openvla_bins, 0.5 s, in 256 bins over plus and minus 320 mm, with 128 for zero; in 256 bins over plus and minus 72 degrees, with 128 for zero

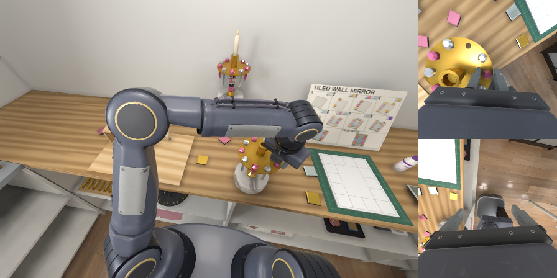R 499 204 234, 0 66 75, 7 75 -66, 110. L 235 76 511, 19 51 84, 66 56 -50, 29. Base. Head 8 49. Camera 1504, 0 -66 -75

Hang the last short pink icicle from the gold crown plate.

128 128 128 128 128 128 255 124 108 107 128 126 126 68 128 128 128 128 128
